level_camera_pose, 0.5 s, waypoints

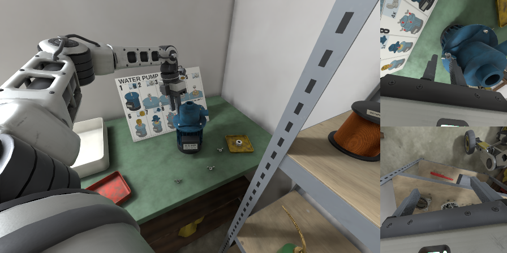R 338 473 -394, 0 100 0, -78 0 63, 110. L -60 342 542, 10 99 -10, 72 -14 -68, 27. Base. Head 39 39. Camera 520, 0 63 78, 100 0 0
R585618151500600500422500563110 L485586386510599490572486432027 B500500500 E500500

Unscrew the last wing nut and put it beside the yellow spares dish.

L485585395501600499573499431027
